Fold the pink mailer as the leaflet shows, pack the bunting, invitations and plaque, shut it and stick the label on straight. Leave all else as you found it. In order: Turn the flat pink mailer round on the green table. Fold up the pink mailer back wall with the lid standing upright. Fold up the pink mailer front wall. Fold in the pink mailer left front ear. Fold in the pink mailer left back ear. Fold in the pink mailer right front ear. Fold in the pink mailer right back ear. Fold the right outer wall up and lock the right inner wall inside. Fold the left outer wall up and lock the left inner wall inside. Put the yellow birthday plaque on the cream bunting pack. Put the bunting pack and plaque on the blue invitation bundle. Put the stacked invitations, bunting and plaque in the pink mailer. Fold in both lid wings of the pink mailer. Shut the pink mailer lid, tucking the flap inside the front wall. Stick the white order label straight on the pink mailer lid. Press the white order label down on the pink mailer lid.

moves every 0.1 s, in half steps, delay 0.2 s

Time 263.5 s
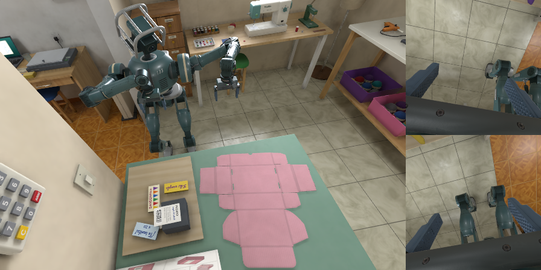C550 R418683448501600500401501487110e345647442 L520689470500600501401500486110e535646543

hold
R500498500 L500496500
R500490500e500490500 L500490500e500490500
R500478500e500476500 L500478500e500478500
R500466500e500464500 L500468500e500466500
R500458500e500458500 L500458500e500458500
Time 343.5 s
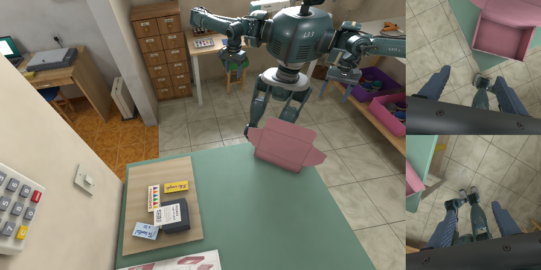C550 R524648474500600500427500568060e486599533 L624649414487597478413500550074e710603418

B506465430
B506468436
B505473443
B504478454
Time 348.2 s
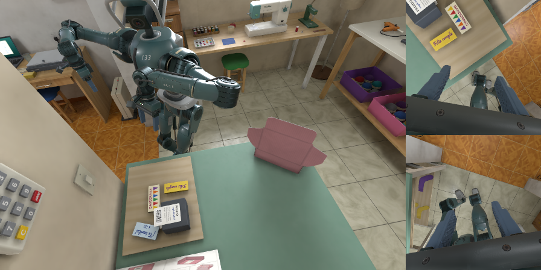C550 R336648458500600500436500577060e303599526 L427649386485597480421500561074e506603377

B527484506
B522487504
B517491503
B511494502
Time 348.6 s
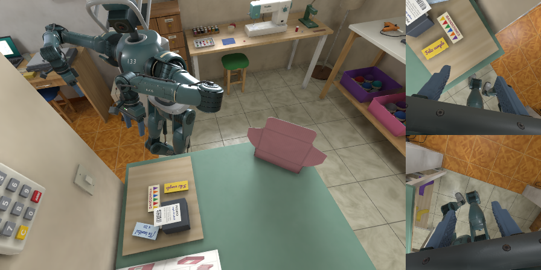C550 R323648452500600500435500576060e292599520 L416649382485597480420500559074e497603374

B505497501
hold
hold
hold
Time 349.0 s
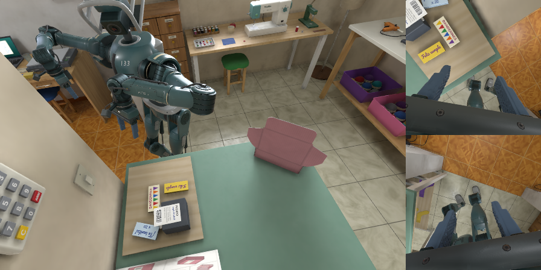C550 R318648449500600500434500575060e286599517 L411649379485597479419500559074e492603373

hold
hold
hold
L519532487503512495500
L540562472504526493500
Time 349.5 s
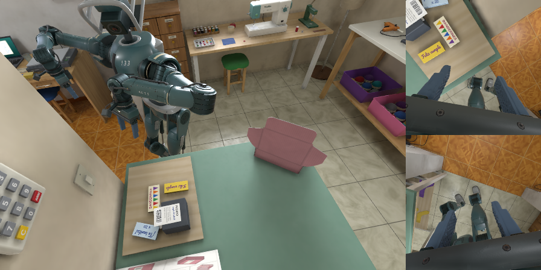C550 R318648450500600500434500575060e286599517 L411649380485597479419500559074e492603373

L551578465506532490500
L551576465506532490500
L550576467504532491500
L549576465504532491500
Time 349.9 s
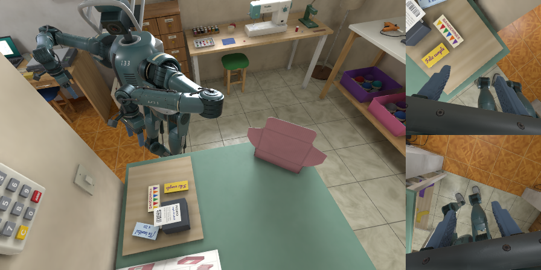C550 R319648450500600500434500575060e286599517 L419662374487598485431502572074e502615379

L549576465504532491500
L549576465506532490500
L549576465506532490500
L549574465504532491500
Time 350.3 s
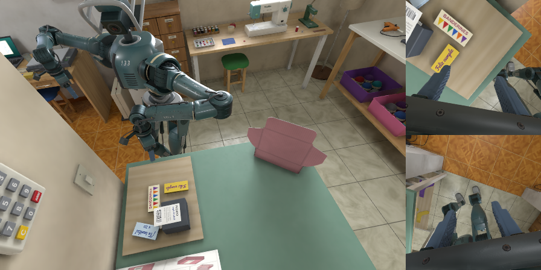C550 R318648450500600500434500575060e286599517 L430678367490599491449503586074e510622386

L551576465504532491500
L551576465504532491500
L549574463504532491500
L545568466504530493500
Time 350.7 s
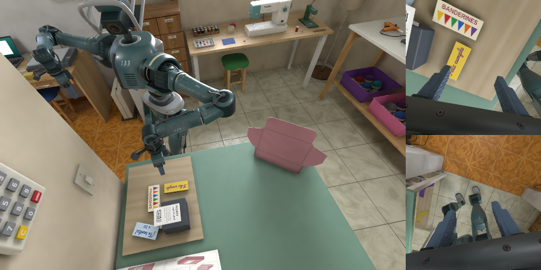C550 R318648450500600500434500575060e286599517 L439692361495600496468502595074e511623389

L530544480503518495500
L511516493501506498500
hold
hold
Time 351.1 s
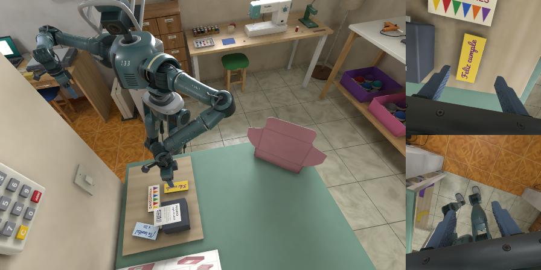C550 R318648450500600500434500575060e286599517 L449706354500600500487500599074e510622387

L501522498500500500497
L504546493
L506558492500500500497
L504556491
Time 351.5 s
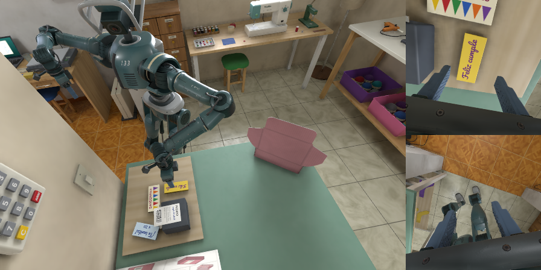C550 R318648450500600500434500575060e286599517 L449707354500600500487500599072e510622386

L503554495498498500497
L501554498
L500552500500500500497e476508479
L500550498e477512481
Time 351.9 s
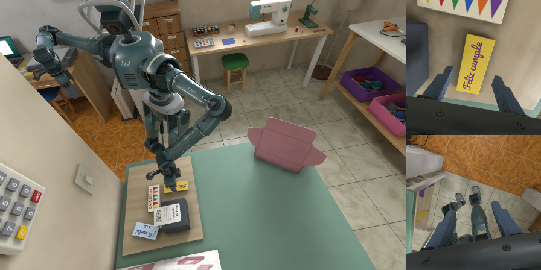C550 R318648450500600500434500575060e286599517 L450721353500600500487500599066e504622380

L500530500
L500510500
L500502500500500500497
hold
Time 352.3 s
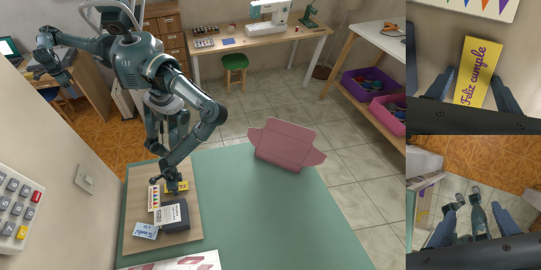C550 R318648450500600500434500575060e286599517 L450729353500600500487500599063e501624377

L500502498498500500497
hold
L500502498498500500497
hold
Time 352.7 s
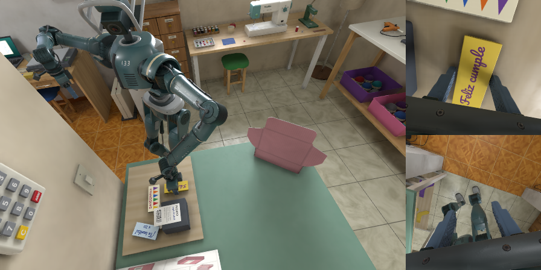C550 R318648450500600500434500575060e286599517 L450729353500600500487500599057e501624377

L501502496500500500497
hold
L499502496498500500497
hold
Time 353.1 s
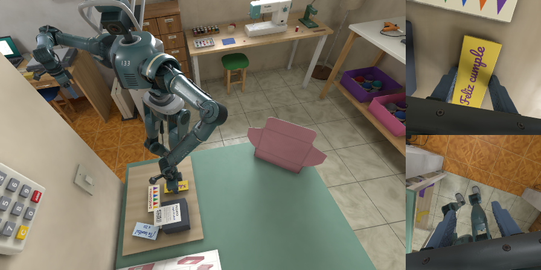C550 R318648450500600500434500575060e286599517 L450729353500600501487499599051e501624377

L500502498498500500497
hold
hold
L500456498
L498412499500502500500
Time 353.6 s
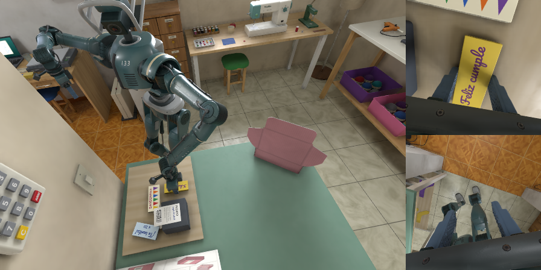C550 R318648450500600500434500575060e286599517 L450729353500600500487500599049e501624377

L489396497500512500500
L478410493500522500500
L466438488500532500500
L460464487500538500500
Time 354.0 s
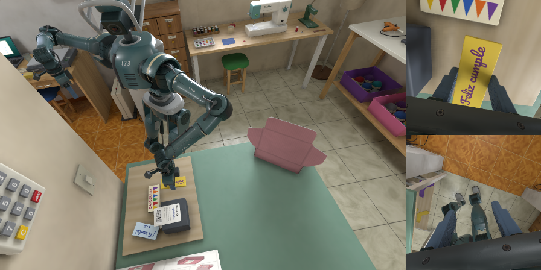C550 R318648450500600500434500575060e286599517 L448711352500600500495500600049e507622383

L457484486500538498500
L457492486500538498500
L455498484500540500500
L457500486500540500500
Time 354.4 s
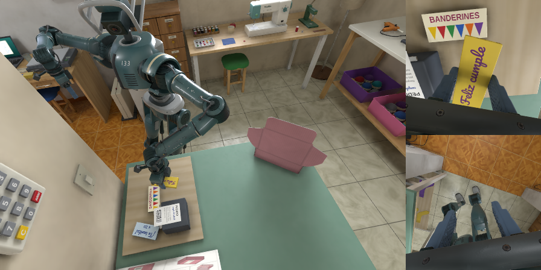C550 R318648450500600500434500575060e286599517 L440706349500600500518500598049e503622380

L457500486500538500500
L457500486500538500500
L457498486498540500500
L457498486498540500500
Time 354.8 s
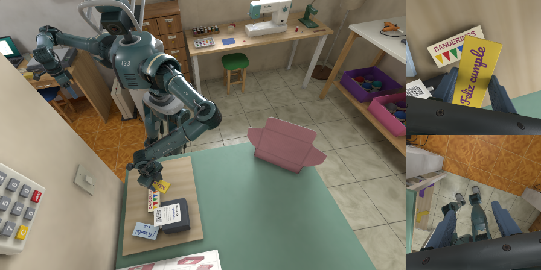C550 R318648450500600500434500575060e286599517 L431706346500600500546499589049e496622373

L457500486500538500500
L457500484500538500500e457496476
L457498486500538500500e457494477
L457498486498540500500e458494479
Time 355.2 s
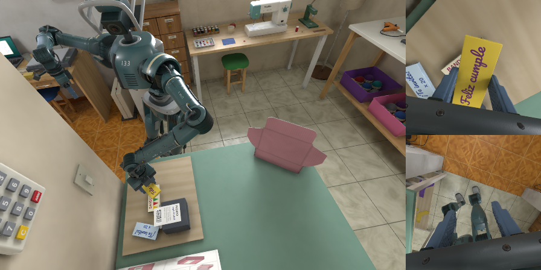C550 R318648450500600500434500575060e286599517 L421706343500600500571500570049e486621367

L457500486500540500500
L457498484500538500500
L457498486500538500500
L457500486500540500500
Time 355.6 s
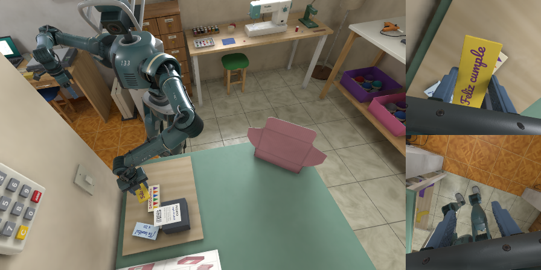C550 R318648450500600500434500575060e286599517 L413706340500600500587500550049e479621364

L457500486498540500500
L460500487498536500500
L475498492500522500500
L491498496500508500500
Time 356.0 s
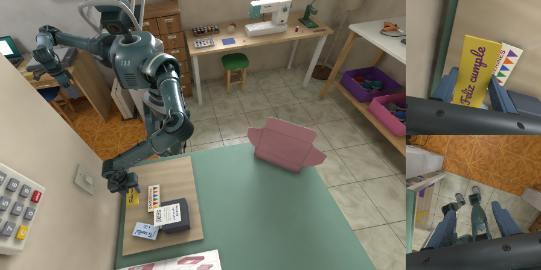C550 R318648450500600500434500575060e286599517 L403706337500600500598500520049e468622360

hold
hold
L533516510
L566532519
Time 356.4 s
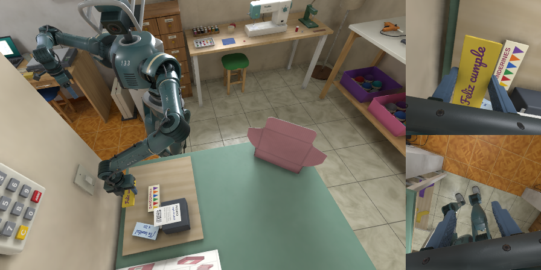C550 R318648450500600500434500575060e286599517 L401706337500600500599500517049e467622360

L586540524
L579542522
L566556511e537508516
L547566499
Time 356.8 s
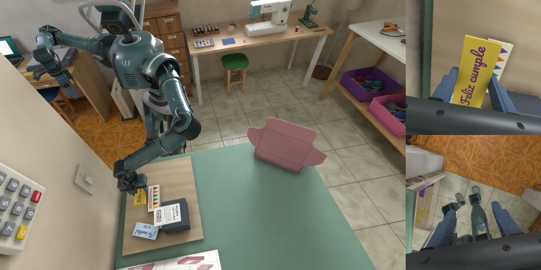C550 R319648450500600500434500575060e286599517 L417713341500600500599500517049e480624364

L524558490
L510544489502500500518
L500524492500500500500
hold
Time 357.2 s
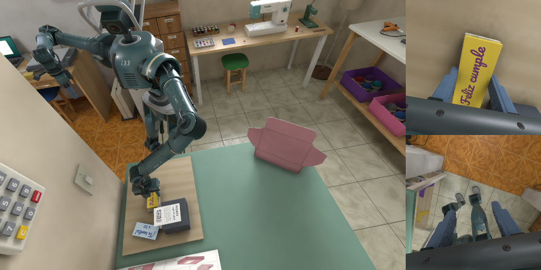C550 R318648450500600500434500575060e286599517 L423725340500600500599500517054e480627364

L500500500
L500502500
L500514500
L500526500
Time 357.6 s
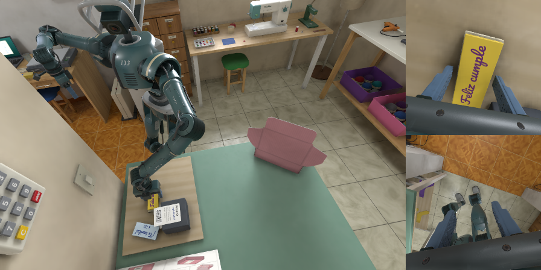C550 R318648450500600500434500575060e286599517 L423726339500600500599500517067e480627364

L500520500
hold
hold
L500504500500500500497
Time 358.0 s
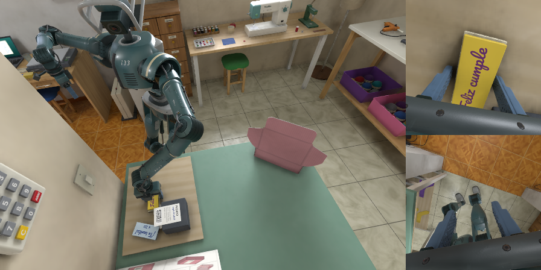C550 R318648450500600500434500575060e286599517 L423729339500600500599500517067e478629364

hold
L498504500500500502497
L500504500
L498504500500500500497
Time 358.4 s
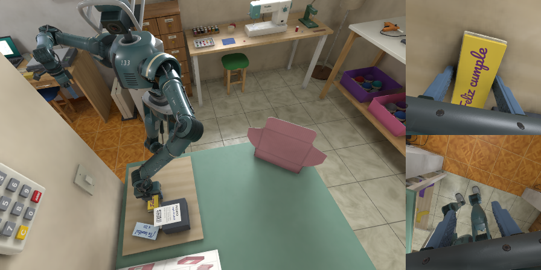C550 R318648450500600500434500575060e286599517 L424729339500600500599500517062e478629364

hold
L498502499500500502497
hold
L500502500498500500497
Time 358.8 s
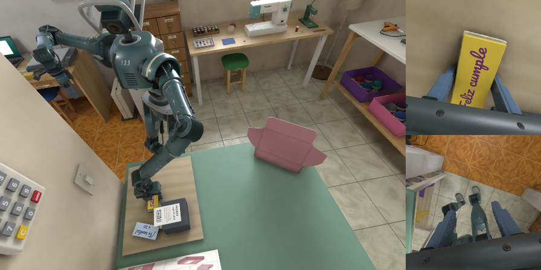C550 R318648450500600500434500575060e286599517 L423729339500600500599499517056e478629364

hold
hold
hold
L497460511
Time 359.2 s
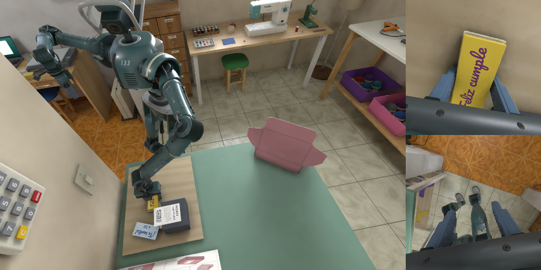C550 R318648450500600500434500575060e286599517 L424729339501600500599499517054e478629364

L495416522
L497394515500496502500
L501404506500488500500
L503434495500476500500
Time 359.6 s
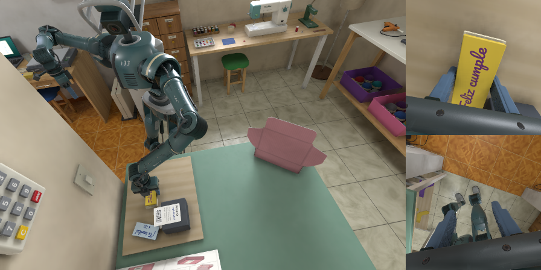C550 R318648450500600500434500575060e286599517 L423716342500600500598500518054e484624366

L502466489502466500500e507488502
L503488487502460500500e500488498
L503494485500460500500
L505496486500460500500
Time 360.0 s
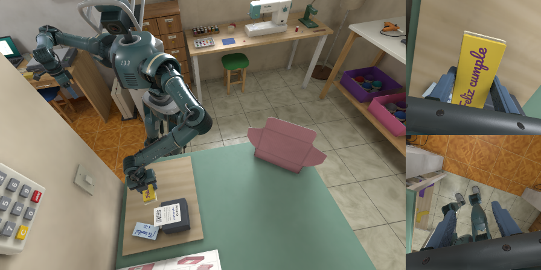C550 R318648450500600500434500575060e286599517 L423706340500600500592500539054e487621367

L505496486500460500500
L505498486500462500500
L503500485500462500500
L503500485500460502500
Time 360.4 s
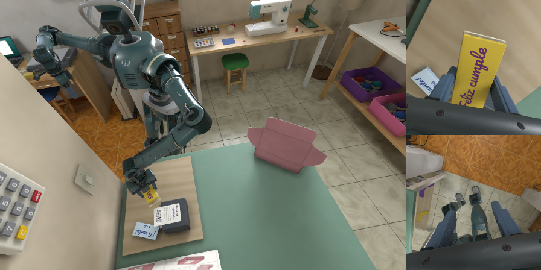C550 R318648450500600500434500575060e286599517 L424706337500600500577500564054e487621367

L503500485500460502500
L505500486500460500500
L503500487500462500500
L503500487500462500500
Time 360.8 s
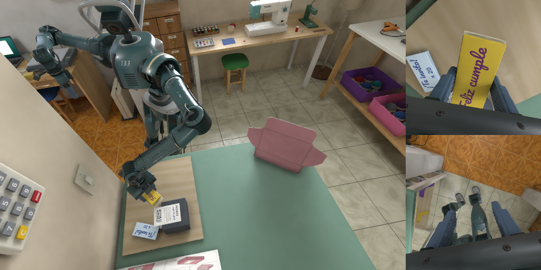C550 R318648450500600500434500575060e286599517 L425706335500600500558500581054e486621367

L503500485500460500500
L503498487500460500500
L503498487500464500500
L504500491500478500500e498496499
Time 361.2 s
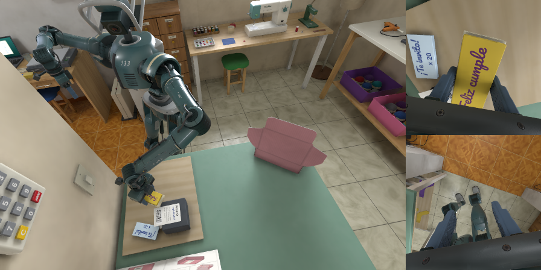C550 R318648450500600500434500575060e286599517 L426706331500600500529500596054e485622367

L501500498500492500500e498496499
Le500498500
hold
L496498493
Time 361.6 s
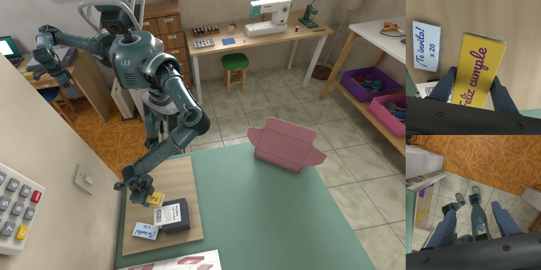C550 R318648450500600500434500575060e286599517 L426706330500600500520500598054e485621366

L473498463
L448500430500498500500
L437504410e403506464
L445510408500498500500
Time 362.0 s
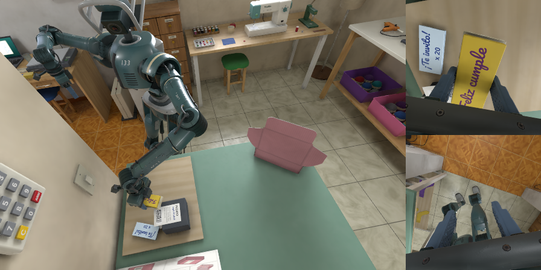C550 R319648450500600500434500575060e286599517 L421706323500600500519500598054e477622363

L465526408
L488548416
L515568445
L533578474
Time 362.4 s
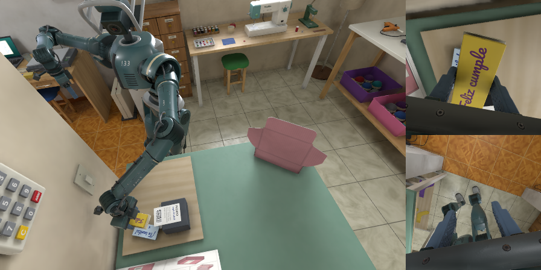C550 R318648450500600500434500575060e286599517 L413712305500600501518499598054e457628359

L540566494
L536546504498500500516
L525524502
hold
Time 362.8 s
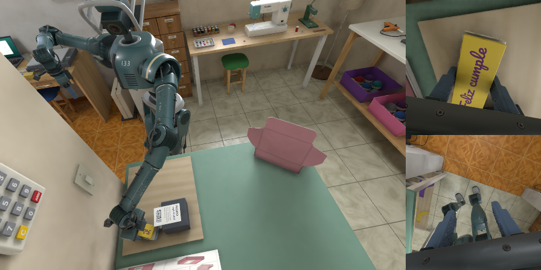C550 R318648450500600500434500575060e286599517 L419724302500600500518500598054e453635359

hold
L500502502
L500512502
L500524500
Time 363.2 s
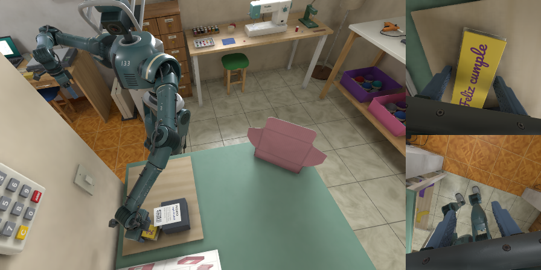C550 R318648450500600500434500575060e286599517 L421726302500600500518500598070e455637360

L500520498
L500508500500500500497
hold
hold
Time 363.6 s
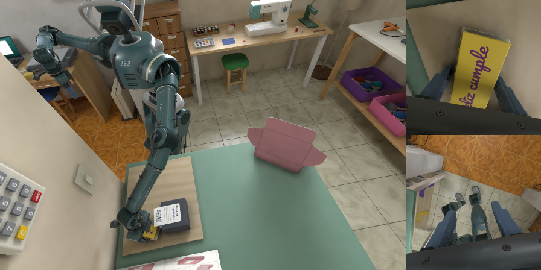C550 R318648450500600500434500575060e286599517 L421729302500600500518500598070e453639360

L500500500500500500497
hold
L500500500500500500497
hold
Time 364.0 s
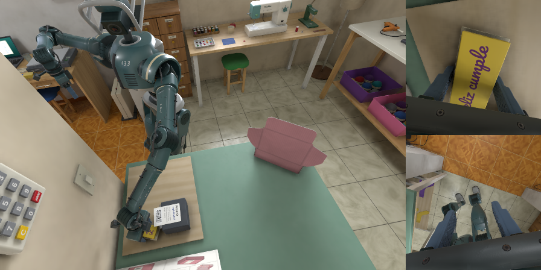C550 R318648450500600500434500575060e286599517 L421729302500600500518500598064e454639360

L500500500500500500497
hold
L500500500500500500497
hold
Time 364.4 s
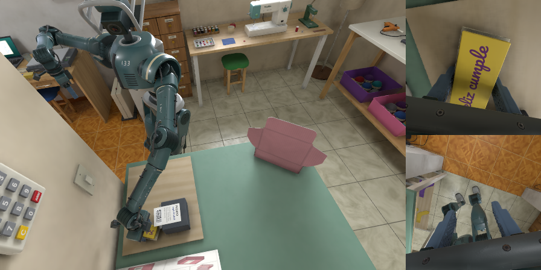C550 R318648450500600500434500575060e286599517 L421729302500600500518500598058e454639360

L500500500500500500497
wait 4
L475468498e488480493
L454434497e485460489
L455404501
